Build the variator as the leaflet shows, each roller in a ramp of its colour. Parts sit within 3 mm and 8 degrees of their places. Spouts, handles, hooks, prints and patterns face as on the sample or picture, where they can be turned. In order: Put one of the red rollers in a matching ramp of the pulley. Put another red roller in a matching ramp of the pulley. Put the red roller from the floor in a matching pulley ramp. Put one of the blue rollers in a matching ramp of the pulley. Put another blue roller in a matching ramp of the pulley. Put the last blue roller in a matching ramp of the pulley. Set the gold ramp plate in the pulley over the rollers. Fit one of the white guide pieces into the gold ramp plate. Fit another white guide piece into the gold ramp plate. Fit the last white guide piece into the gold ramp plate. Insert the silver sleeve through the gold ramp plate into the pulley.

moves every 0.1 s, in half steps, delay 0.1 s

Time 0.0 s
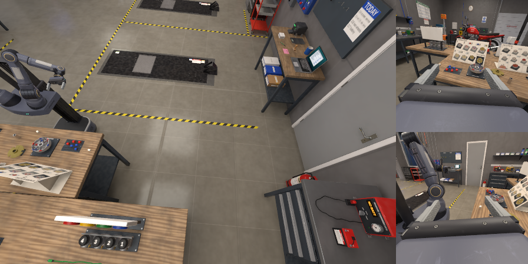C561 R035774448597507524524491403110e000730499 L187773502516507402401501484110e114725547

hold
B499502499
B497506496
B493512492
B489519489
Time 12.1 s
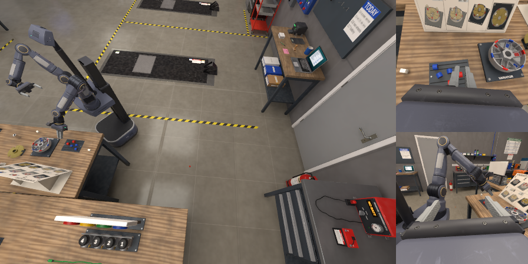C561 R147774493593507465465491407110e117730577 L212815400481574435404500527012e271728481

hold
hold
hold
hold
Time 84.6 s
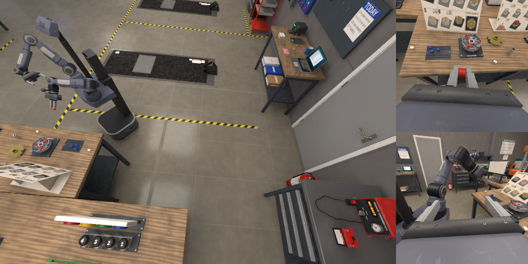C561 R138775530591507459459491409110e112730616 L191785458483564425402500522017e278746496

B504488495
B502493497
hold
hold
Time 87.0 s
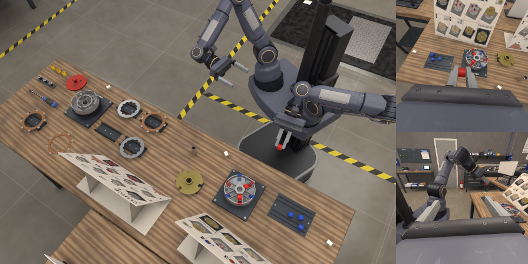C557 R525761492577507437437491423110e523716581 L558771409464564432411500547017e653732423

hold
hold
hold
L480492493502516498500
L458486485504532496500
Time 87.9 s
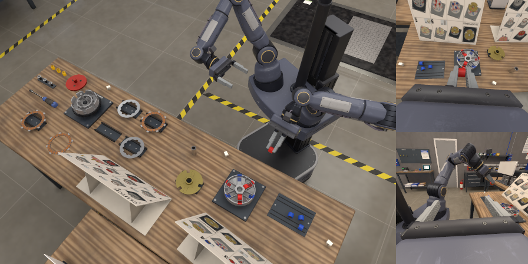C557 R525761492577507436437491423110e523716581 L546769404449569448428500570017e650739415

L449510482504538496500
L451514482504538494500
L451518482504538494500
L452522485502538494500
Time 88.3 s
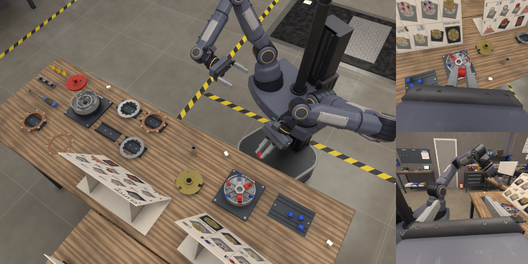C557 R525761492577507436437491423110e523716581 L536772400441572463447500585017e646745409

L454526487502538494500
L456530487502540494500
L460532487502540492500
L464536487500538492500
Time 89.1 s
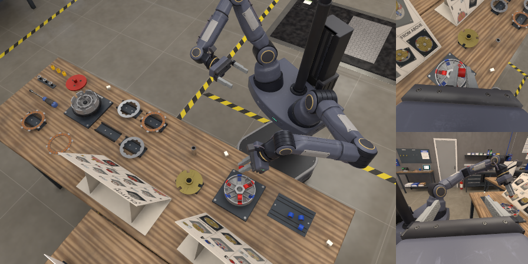C557 R525761492577507436437491423110e523716581 L518786394439579501501499600017e628765396

L478550495498538492500
L480550495498538492500
L482552497496538494500
L486552498496538494500e454538497
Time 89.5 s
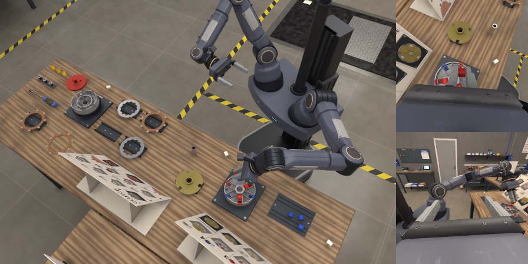C557 R525761492577507436437491423110e523716581 L512798392447583518532499595017e616775393

L490554498496538494500e456536499
L492550500496536494500e458532501
L496530502496522496500
L500512502
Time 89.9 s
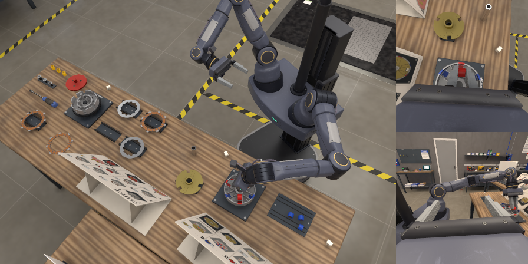C557 R525761492577507437437491423110e523716581 L510809391457585529555500583017e608782393

hold
hold
hold
hold
L500510500
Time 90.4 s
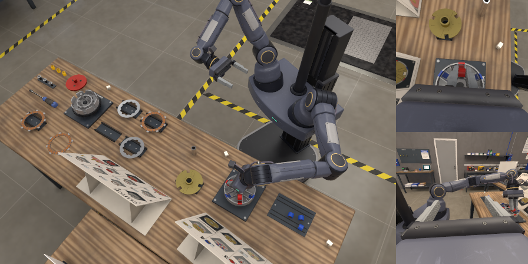C557 R525761492577507437437491423110e523716581 L510810391457586529556500583017e608781393

L498524500
L500528500
L500524502
L502514502
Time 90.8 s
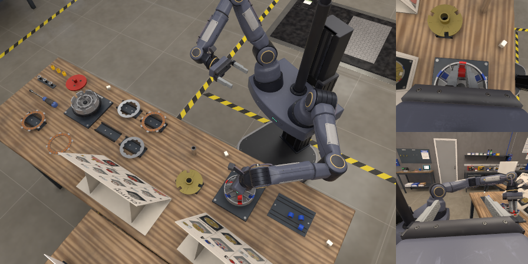C557 R525761492577507437437491423110e523716581 L509815391457586529556500583017e608783392

hold
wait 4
L502498504
hold
hold
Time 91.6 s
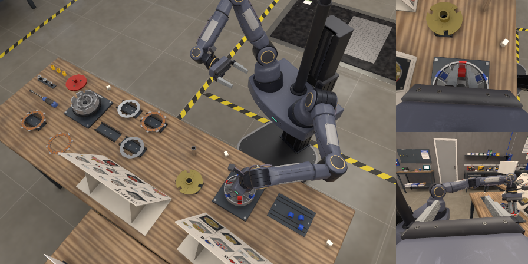C557 R525761492577507437437491423110e523716581 L509816391457586529556500583017e608785392

hold
L502498502500498500510
L502498502500498500507
L502498502500500500500
hold
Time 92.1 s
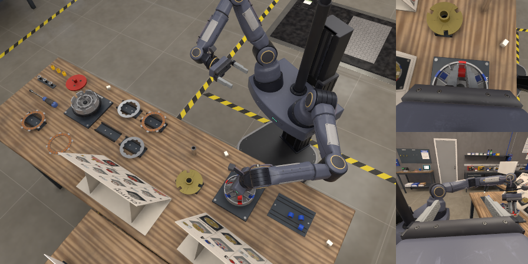C557 R525761492577507437437491423110e523716581 L509816391457586529555500583017e609785392

hold
hold
L500488502
L500470502
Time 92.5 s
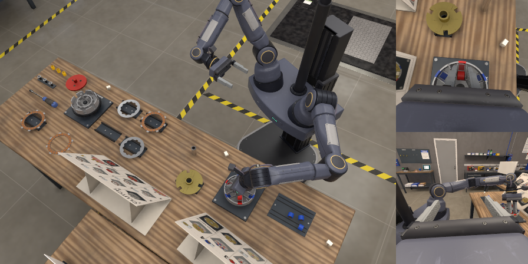C557 R525761492577507437437491423110e523716581 L509816391457586529556500583024e609785392

L514460492500492502500
L537470477502476504500
L555480464502464504500
L561488460502460506500
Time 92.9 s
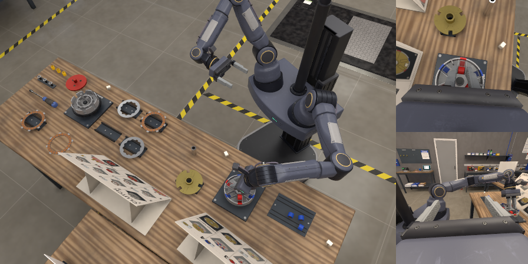C557 R525761492577507437437491423110e523716581 L514810388453585524546500589024e613781392

L559492460502462506500e580502505
L559494460502462506500e578502508
L561496460502462506500e576498512
L561496460502462506500e570500514
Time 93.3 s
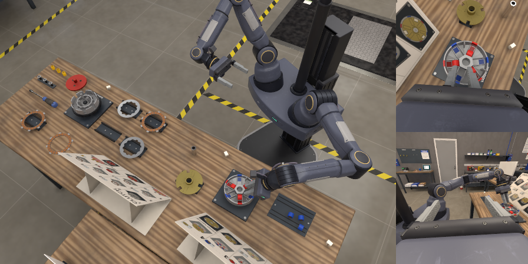C557 R525761492577507437437491423110e523716581 L527808379444582511519500598024e630781393

L559498460500462506500
L559498460500462506500
L561500462500462506500
L561500462500462506500
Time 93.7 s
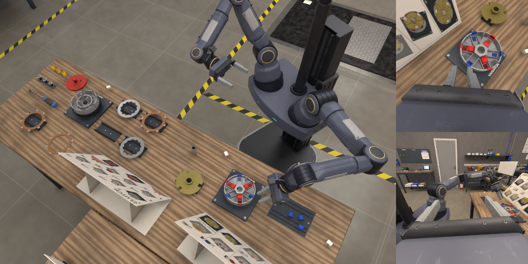C557 R525761492577507437437491423110e523716581 L539808370440580495491500600024e645780397

L561504460498460504500
L559504460498460504500
L561506460498462506500e549494528
L561508462498462506500e547500527
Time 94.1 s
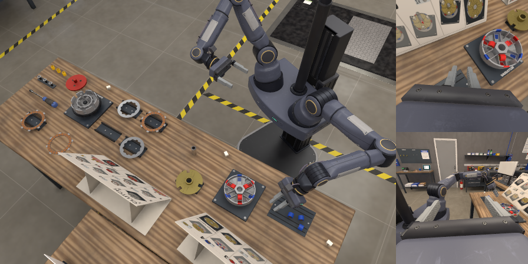C557 R525761492577507437437491423110e523716581 L554809361441577475460500592024e660777404

L561510462496462506500
L561512462496462504500
L559514464496462504500
L559518464496460504500
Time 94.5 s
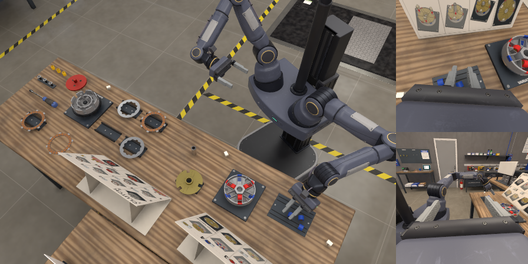C557 R525761492577507437437491423110e523716581 L566812352448574457436500577024e668775410

L559524464496460504500e521500517
L557532466496460504500e518510513
L543528475496470504500
L520512489498484502500
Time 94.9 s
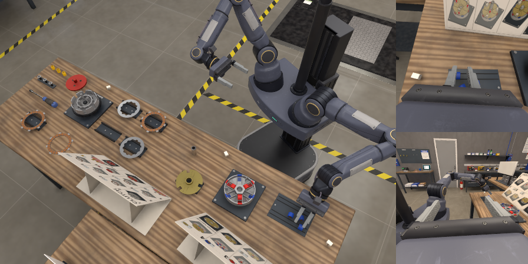C557 R525761492577507437437491423110e523716581 L577818346459572444419500559024e671775412

hold
hold
hold
L500514504
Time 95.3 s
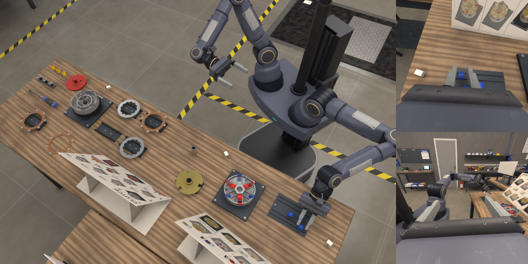C557 R525761492577507437437491423110e523716581 L578819345461571442417500556024e672776413

L500528504
L500532504
L502524502
L502512502
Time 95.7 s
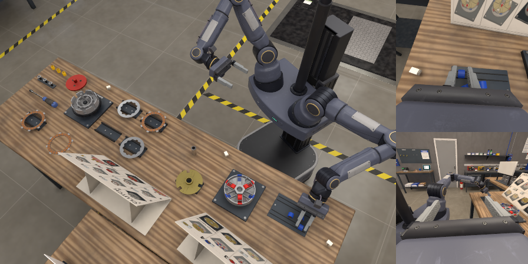C557 R525761492577507437437491423110e523716581 L578824345461571442417500556024e672779412

L500502502
hold
hold
L502498502500500498488
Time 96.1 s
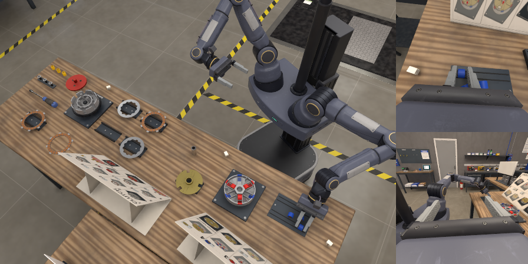C557 R525761492577507437437491423110e523716581 L578826345461571442417500556024e672780412

hold
hold
hold
L502496502
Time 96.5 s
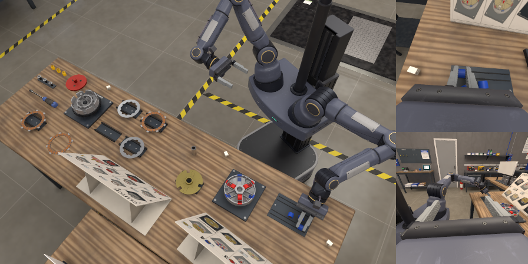C557 R525761492577507437437491423110e523716581 L578826345461572442417500556017e671779412

L502482502
L496464504e502484502
L476438515498508502500e488474496
L449422528498516502500e478466489
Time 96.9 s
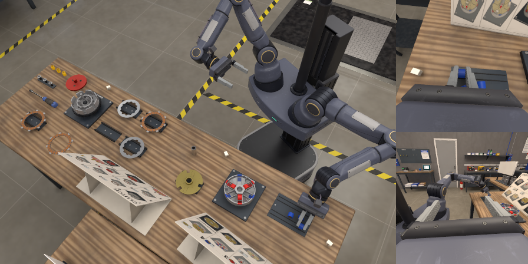C557 R525761492577507437437491423110e523716581 L577821345461572442417500556017e671777412

L427426540500520500500e467464481
L415440545500520500500e453470473
L404454551500522500500e445478468
L400466555498522502500e439488466
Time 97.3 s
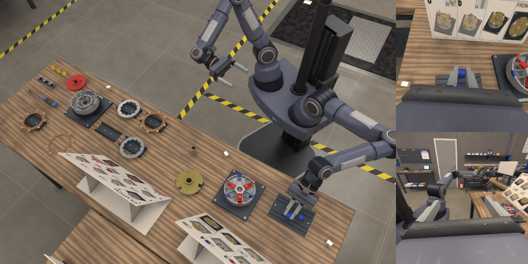C557 R525761492577507436437491423110e523716581 L561807353453571448426500567017e665770408

L398476555498520502500
L400484555500520500500
L398490555500520500500
L398496553500520502500e423508470
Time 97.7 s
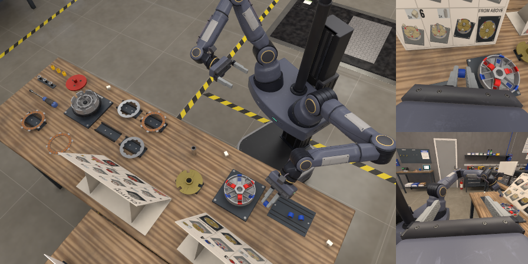C557 R525761492577507437437491423110e523716581 L537803365445571456438501579017e647767400

L398502555500520502500e419514471
L400512555500522500500e417522473
L402526553498522500500
L414538547498520502500
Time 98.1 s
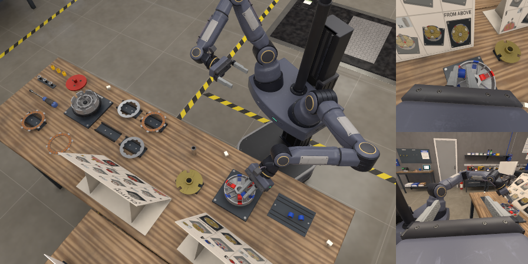C557 R525761492577507437437491423110e523716581 L516806376439571465451501587017e630771394

L447526530500512502500
L484508509
hold
L504498502
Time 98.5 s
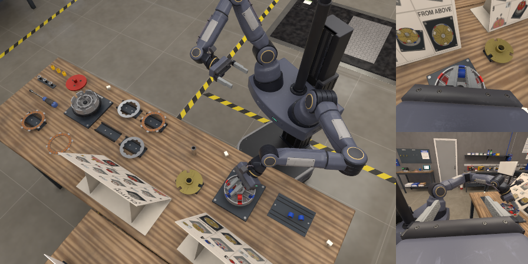C557 R525761492577507437437491423110e523716581 L508810380436570468456500590017e624773393

L502498502
L502510502
L502522502
L502528502
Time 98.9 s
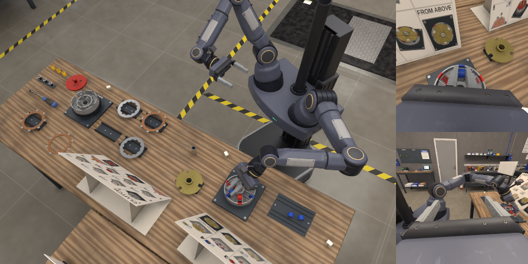C557 R525761492577507437437491423110e523716581 L509811380436570468456500590017e624774393

L502526500
hold
L502502502
hold
